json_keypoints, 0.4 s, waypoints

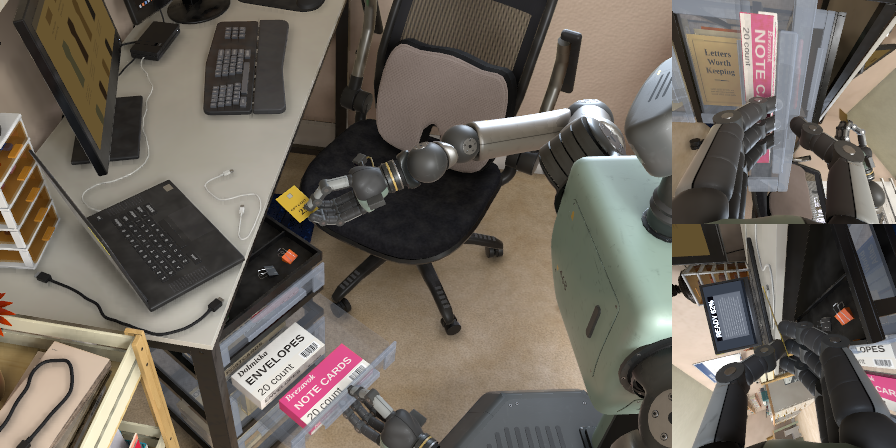R 499 -378 680, 93 17 -32, -31 -6 -95, 0, tips 0 -7 144, 23 3 146, 0 7 147, -23 0 145. L 431 -111 433, 73 -69 4, -3 3 100, 7, tips 0 16 143, 23 -9 147, 0 -9 146, -23 -8 146. Camera 499 616 1614, -3 -71 -70, -100 4 0
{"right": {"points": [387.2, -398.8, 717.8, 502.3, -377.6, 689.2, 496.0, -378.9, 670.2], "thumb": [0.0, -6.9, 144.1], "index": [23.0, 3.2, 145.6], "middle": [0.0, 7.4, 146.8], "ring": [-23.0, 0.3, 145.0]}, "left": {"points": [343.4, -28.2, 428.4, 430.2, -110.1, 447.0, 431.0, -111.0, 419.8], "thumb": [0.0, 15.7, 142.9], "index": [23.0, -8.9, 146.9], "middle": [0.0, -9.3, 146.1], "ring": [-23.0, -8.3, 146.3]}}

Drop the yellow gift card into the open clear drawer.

{"right": {"points": [395.0, -274.0, 679.6, 501.7, -244.1, 632.6, 492.7, -246.6, 614.9], "thumb": [0.0, -0.7, 141.2], "index": [23.0, 1.4, 144.9], "middle": [0.0, 0.0, 143.8], "ring": [-23.0, 0.5, 145.0]}, "left": {"points": [344.0, -28.2, 429.4, 430.6, -111.2, 440.8, 430.7, -111.3, 420.8], "thumb": [0.0, -5.3, 133.8], "index": [23.0, 5.5, 140.2], "middle": [0.0, 3.6, 140.1], "ring": [-23.0, 6.7, 138.4]}}
